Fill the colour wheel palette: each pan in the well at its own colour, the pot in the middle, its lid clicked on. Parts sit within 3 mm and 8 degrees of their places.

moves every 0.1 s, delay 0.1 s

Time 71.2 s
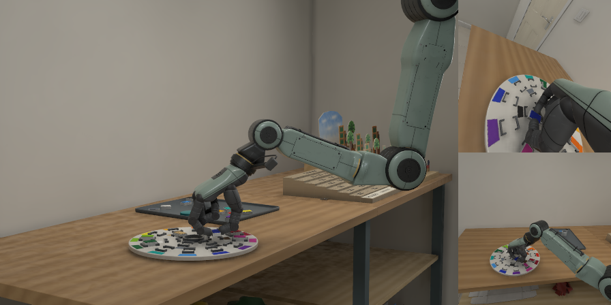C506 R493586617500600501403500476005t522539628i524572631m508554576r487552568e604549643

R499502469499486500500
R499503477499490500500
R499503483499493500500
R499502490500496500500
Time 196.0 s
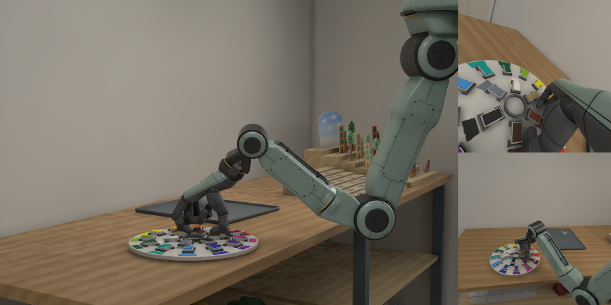C506 R484590639500600500405500532028t522524629i522589630m508553588r487549578e586579642

hold
R500498500r500500501
R500495500
R500491500
R500489505500502500500
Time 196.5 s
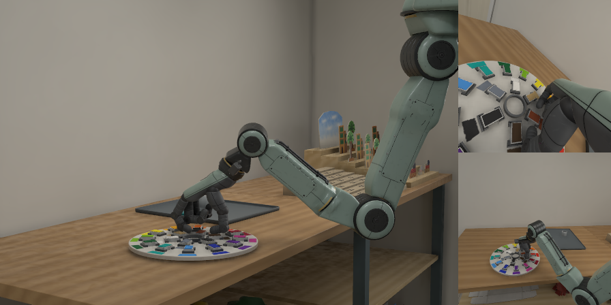C506 R484589639500600500405500532028t522524628i522589630m508552589r487549580e585579641

R500489515500505500500
R500490527500508500500
R500492538500511500500
R500493546500514500500
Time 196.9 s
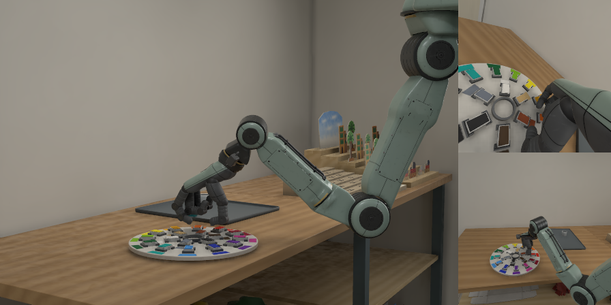C506 R484584647500600500409500541028t522524628i522589630m508552589r487549580e582577644

R499494552501516500500
R499495554501517500500
R500496555500517500500
R500496555501518500500
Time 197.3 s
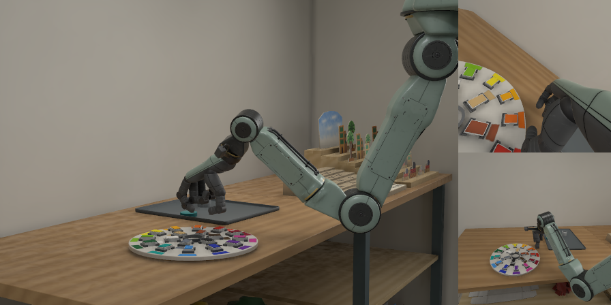C506 R483581667500600500419500559028t522524628i522589630m508552589r487549580e579576648

R499497555501518499500
R499497555501517500500
R499497554501517500500
R500498554501517500500
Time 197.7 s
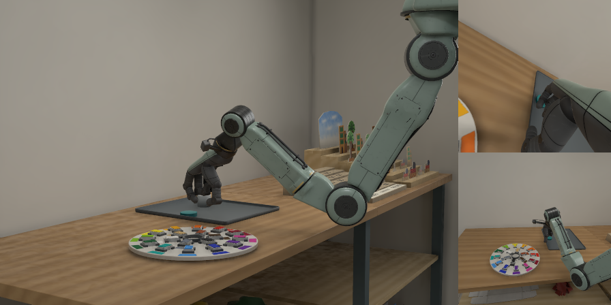C506 R483580692500600500438500578028t522524628i522589630m508552589r487549580e573573656

R499498554501517500500
R499499555501517500500
R499499555501517500500
R499499554501517500500
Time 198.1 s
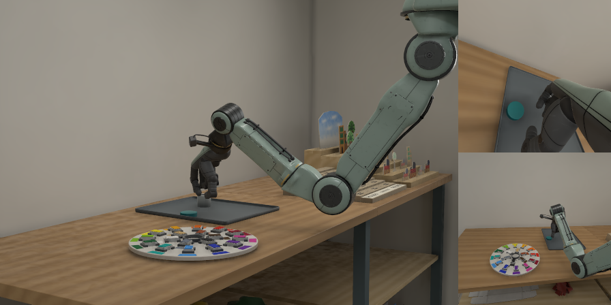C506 R482579719501600499464501593028t522524628i522589630m508552589r487549580e565565668

R499499553501517501500
R499500549501516501500
R499501542501513500500
R499502532501510500500
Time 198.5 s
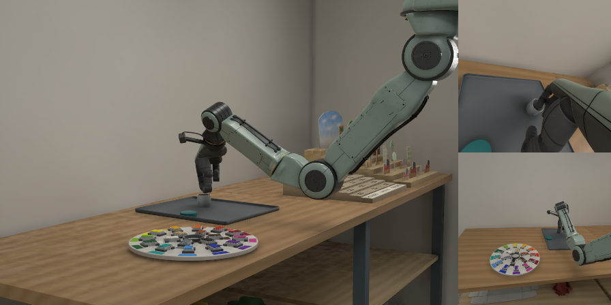C506 R482579740500600499485501599028t522524628i522589630m508552589r487549580e560559676

R499503522501507500500
R499502512501504500500
R500501505
hold
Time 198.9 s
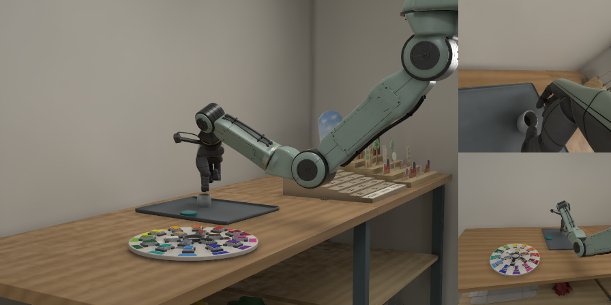C506 R482580751501600499497501600028t522524628i522589630m508552589r487549580e557554682

hold
hold
R500504499
R500507500
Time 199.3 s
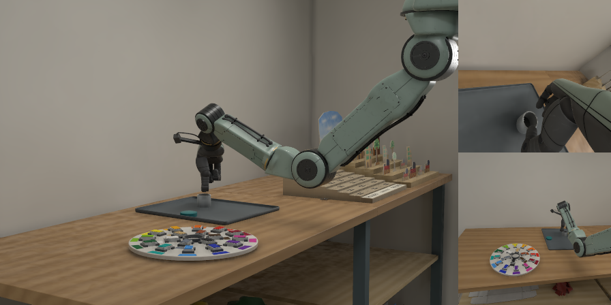C506 R482580751500600500497500600028t522524628i522589630m508552589r487549580e557554681

R500509500
R501509500
R501509500
R500508500
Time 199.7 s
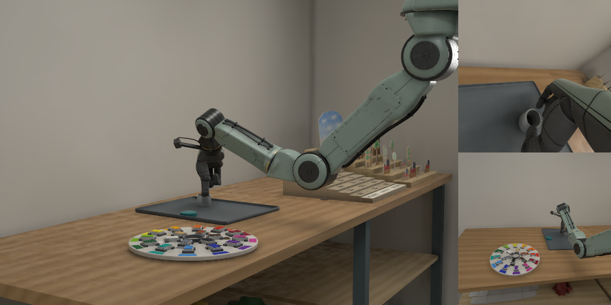C506 R482584751500600500497500600028t522524628i522589630m508552589r487549580e558555681

R500507500
R500504500
R500502500
hold
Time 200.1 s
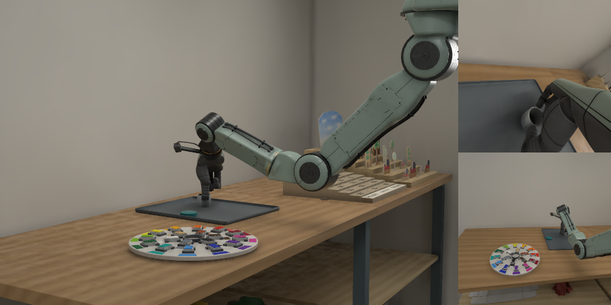C506 R482587751500600500497500600028t522524628i522589630m508552589r487549580e558556680

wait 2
Rt500503500i500497500
Rt500505500i500495500
hold
Rt500504500i500495500
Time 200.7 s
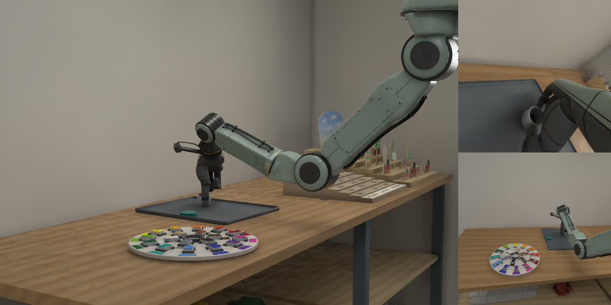C506 R482587751500600500497500600022t522527629i522585630m508552589r487549580e558556680

Rt501500500i500499500
Rt501502499i501497499m500500498r500500497
Rt501504498i501495498m500500496r500500496
hold
Rt500506499i501494498m500500496r500500497
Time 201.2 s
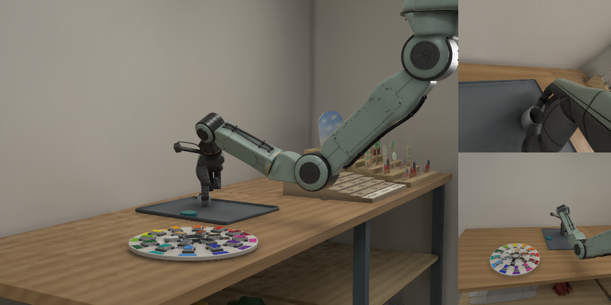C506 R482587751500600500497500600022t523528628i523584630m508552587r487549577e558556680

Rm500500496r500500497
R500499500m500500496r500500497
R500498500m500500496r500500497
R500495500m500500496r500501497
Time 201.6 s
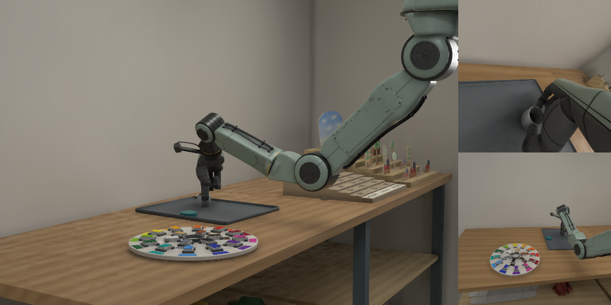C506 R482587751500600500497500600021t522528629i523584630m508553582r487549573e558556681

R500492500
R500490500m500500497r500501497
R500489500
R500489494500499500500m500501498r500501497
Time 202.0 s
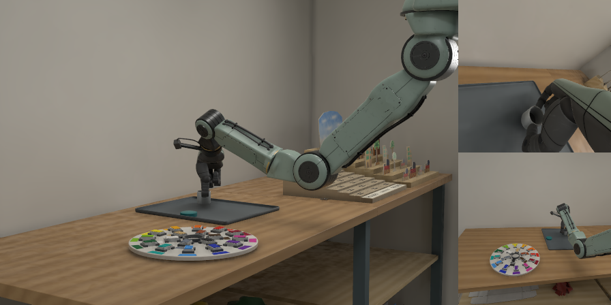C506 R482584751500600500497500600021t522528629i523584630m508553578r487550570e558555681

R500489485500496500500
R500491473500493500500
R499494461500490500500
R498496453500487500500
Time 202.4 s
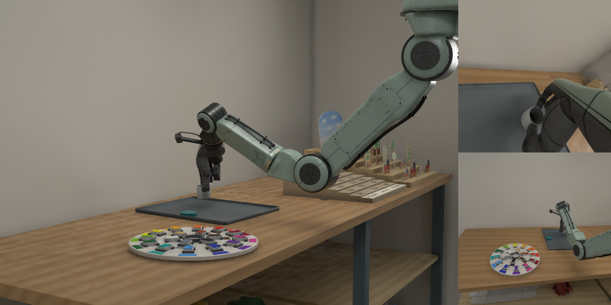C506 R482579744500600500491500600022t522528629i523584630m508554576r487551567e559557678

R499497448499485500500
R499498446499485500500
R499499446499485499500
R498500445499485499500
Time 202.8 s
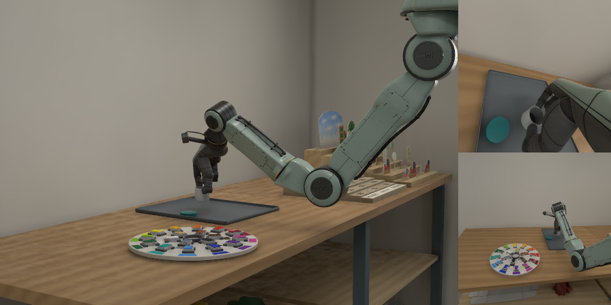C506 R482578722499600501470499596022t522528629i523584630m508554576r487551567e564565667

R498500445499485500500
R499500445500485500500
R499500445500485500500
R498501445499485499500
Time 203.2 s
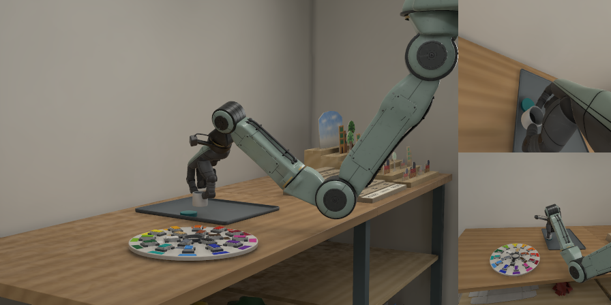C506 R481577698500600501449499586022t522528629i523584630m508554576r487551567e569570658

R498502445499485499500
R498501445499485500500
R499501445499484500500
R499502445499484500500
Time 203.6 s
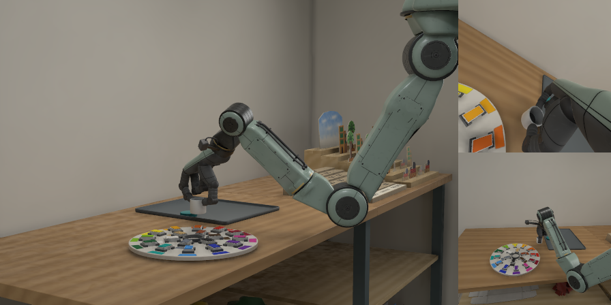C506 R481578673500600501431499572022t522528629i523584630m508554576r487551567e573573649

R498502446499485500500
R498503446499485500500
R498503446499485500500
R499503451499487500500
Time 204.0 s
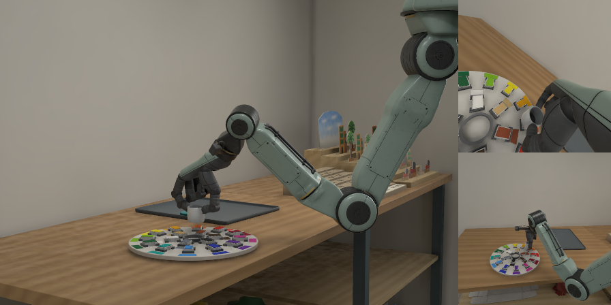C506 R481579646500600501414499552022t522528629i523584630m508554576r487551567e577575640

R499503459499489499500
R499503469499491499500
R499503478499494500500
R500503487499496501500
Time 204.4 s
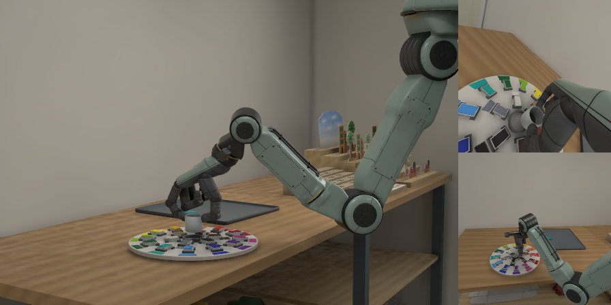C506 R480580630501600501408500539022t522528629i523584630m508554576r487551567e577575636

hold
R500500499
hold
hold
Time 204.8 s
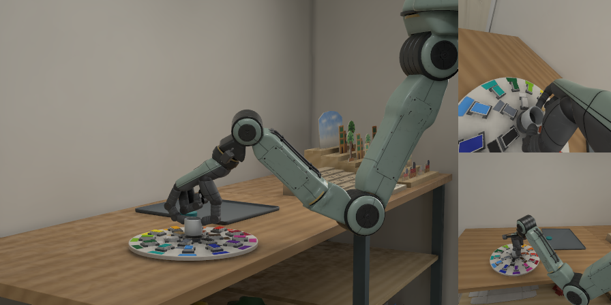C506 R480581627500600500406500535022t522528629i523584630m508554576r487551567e578575636

R501501500
R501503499
R501504499
R501504500
R500504500
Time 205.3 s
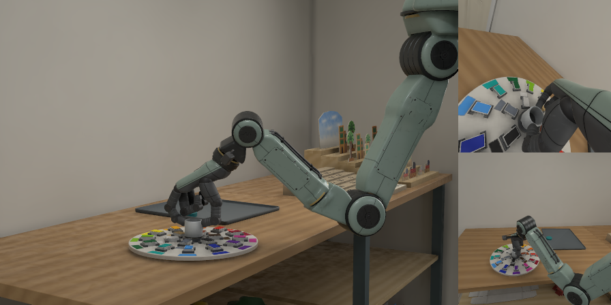C506 R481582626500600500406500535022t522528629i523584630m508554576r487551567e578575636

R500504500
R500504500
R500504500
hold
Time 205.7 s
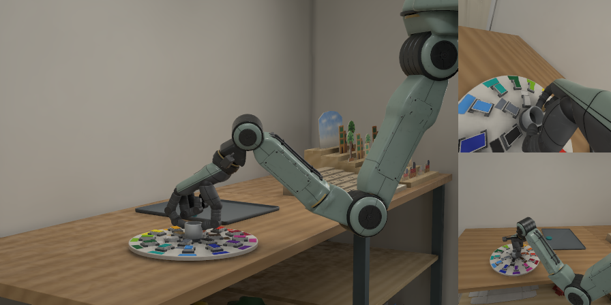C506 R481584626500600500406500535021t522528629i523584630m508554576r487551567e579576636

hold
hold
Rt501503499i500497499
Rt499500500i500499500
Rt500499500i500501500
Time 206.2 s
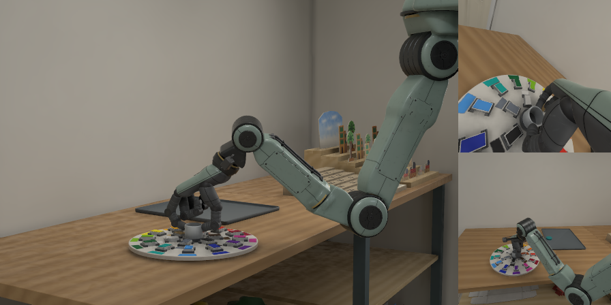C506 R481584626500600500406500535021t522528629i523584630m508554576r487551567e580576636

hold
Rt500498500i500501500
hold
Rt500495500i500504500
Rt500496500
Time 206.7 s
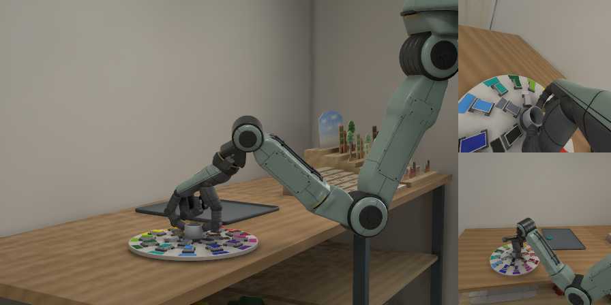C506 R481584626500600500406500535025t522526629i523586630m508554576r487551567e580576636

Rm500500501r500500501
Ri499501500m500499506r500498506
R500499500m500500507r500499506
R500497500m500500507r500499507
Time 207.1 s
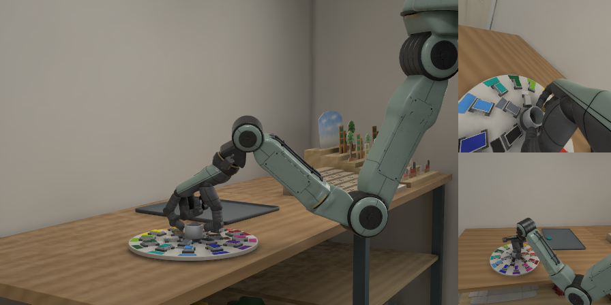C506 R481584626500600500406500535030t522522629i523590630m508553578r487550569e580576636

R500493500m500500507r500499507
R500488500m500499506
R500488506501501500500
R499493517501504500500
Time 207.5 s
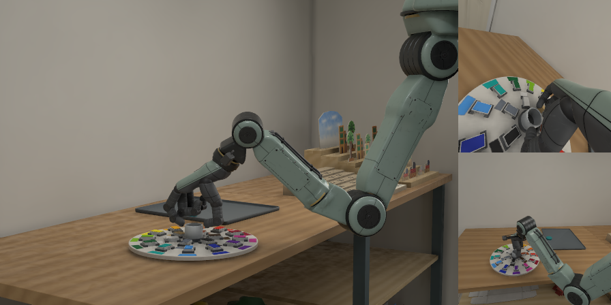C506 R481581627499600500406499535030t522522629i522590630m508552588r487548579e577575636

R497497529500506500500r500500501
R496499539500508500500m500500501
R496501546500510500500
R496503551500511500500
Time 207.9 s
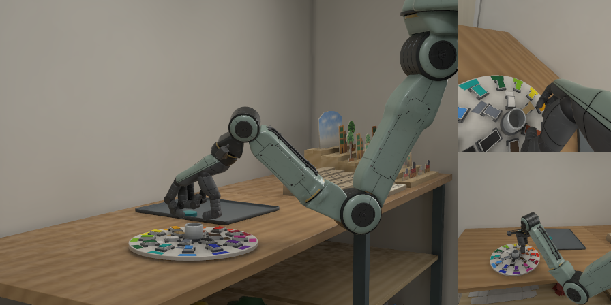C506 R479579638500600500410499543030t522522629i522590630m508552589r487548580e576575639

R496503554500512500500
R495504554500512500500
R495504554501512500500
R496505554501512500500
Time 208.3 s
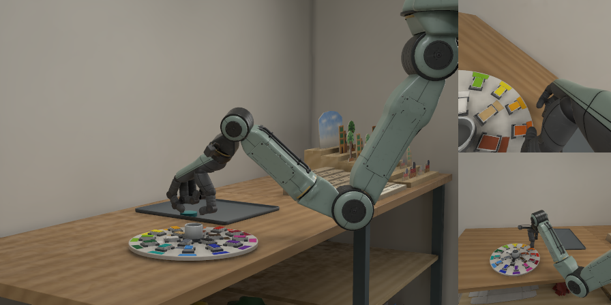C506 R477581661500600499419500558030t522522629i522590630m508552590r487548580e574574646

R496505554501512500500
R495505554501512500500
R496505553501512500500
R496505552501512501500
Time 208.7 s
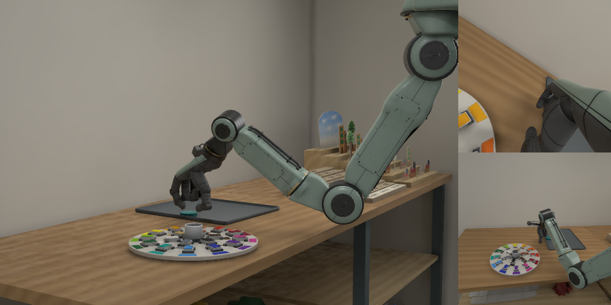C506 R475583686501600500431501572030t522522629i522590630m508552590r487548580e570571654

R496506548500511501500
R496506541501509500500
R497506531501507500500
R498505521501505501500
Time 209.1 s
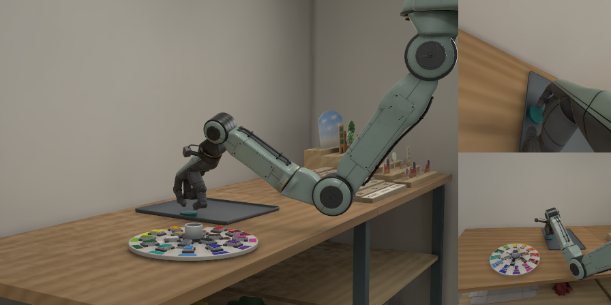C506 R473586707501600499444501583030t522522629i522590630m508552590r487548580e566568662

R499504512
R499501505501501500500
hold
R500500499
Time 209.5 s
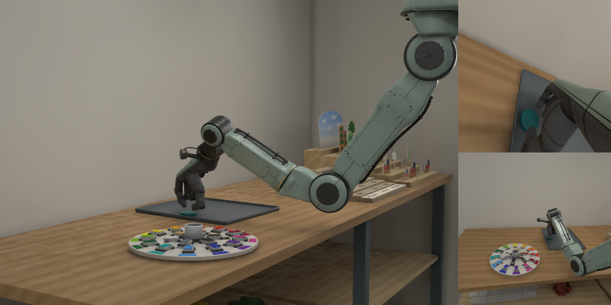C506 R472587713500600500448500585030t522522629i522590630m508552590r487548580e565567665

hold
hold
R500504500
R499509499
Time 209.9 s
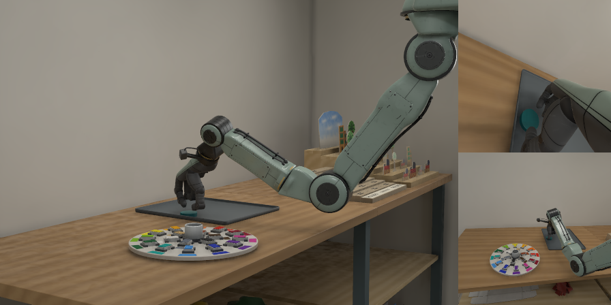C506 R472587713500600500448500585030t522522629i522590630m508552590r487548580e566567664

R500510499
R500508500
R500506501
R500505500
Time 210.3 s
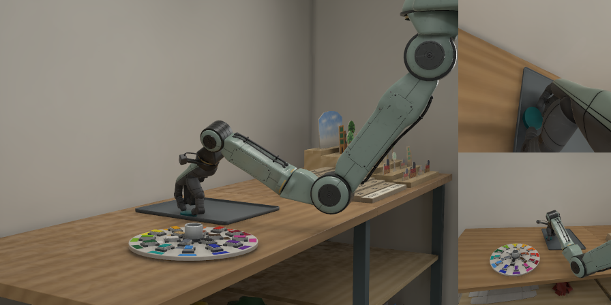C506 R472591713500600500448500585030t522522629i522590630m508552590r487548580e567568664

hold
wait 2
Rt500503500i500497500
Rt500505500i500495500
hold
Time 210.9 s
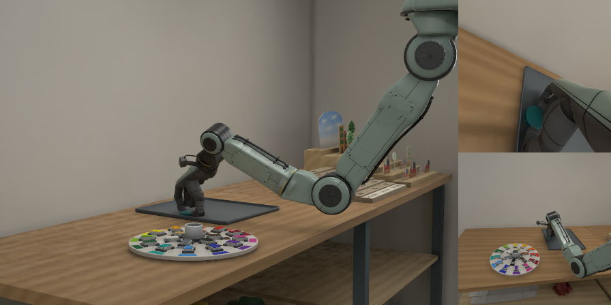C506 R472592713500600500448500585029t522523629i522589630m508552590r487548580e567568664

Rt500501500i500499500
Rt500502500i500497499m500500497r500501497
Rt500505499i501495498m500499496r500500496
hold
Rt501507498i501493498m500500496r500500497
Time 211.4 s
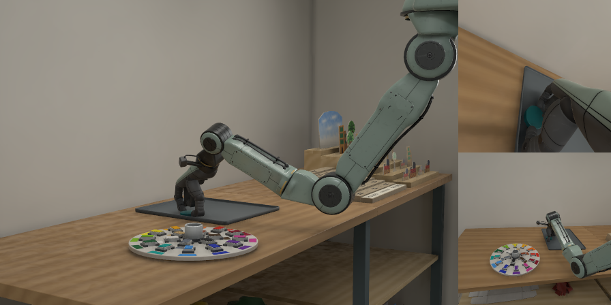C506 R472592713500600500448500585027t522524629i522588630m508552587r487549577e567568664

R500499500m500500496r500500497
R500497500m500500496r500500497
R500495500m500500496r500500497
R500493500m500500496r500501497
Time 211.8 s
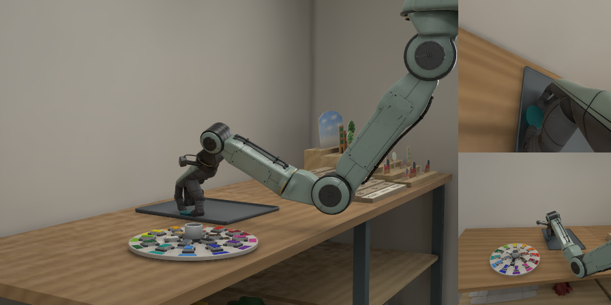C506 R472592713500600500448500585025t522525629i522587630m508552582r487548574e567568664

R501490496500499500500
R502488488500497500500m500501497r500501497
R503488477500495500500
R504488466500492500500
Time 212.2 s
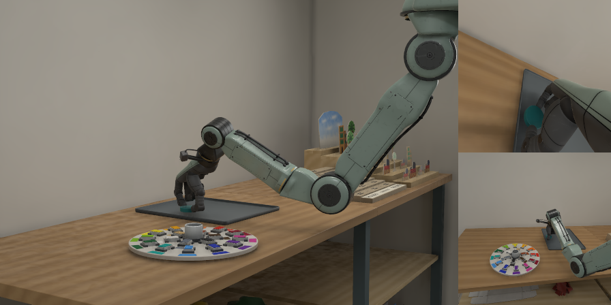C506 R472588711500600500446500584026t522525629i522587630m508552578r487549570e566568663

R505489457500490500500m500502498r500501498
R505489452499489500500
R506491450499488499500
R506491449500488499500
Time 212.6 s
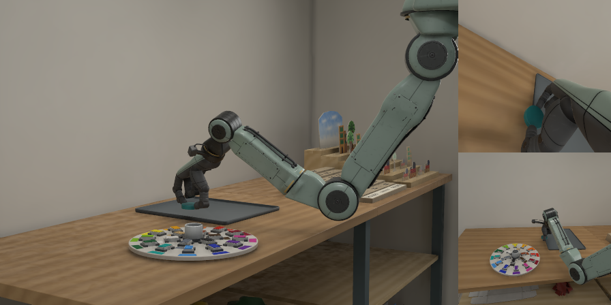C506 R475583693499600500435499576027t522525629i522587630m508554576r487551568e570571657

R506492449500488499500
R506492448499487500500
R506494448499487500500
R506494448499488499500
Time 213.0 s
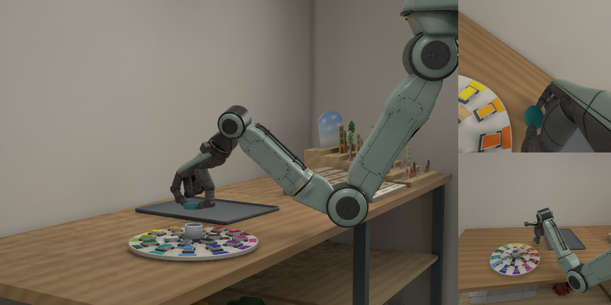C506 R478579670499600501422499562027t522525629i522587630m508554575r487551567e573573649

R506494448499488499500
R506496449499488500500
R505497455499489500500
R504497462499491499500
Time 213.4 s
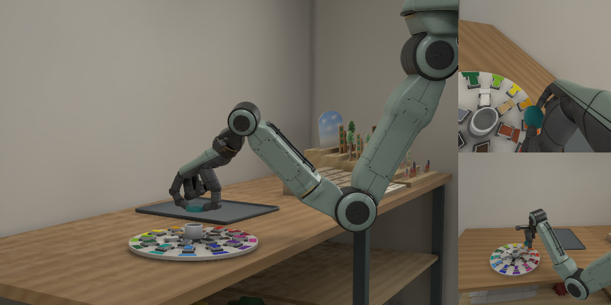C506 R481577647500600501412499547027t522525629i522587630m508554575r487551567e576575642

R503499470499493499500
R502501479499495500500
R501502488499497500500
hold
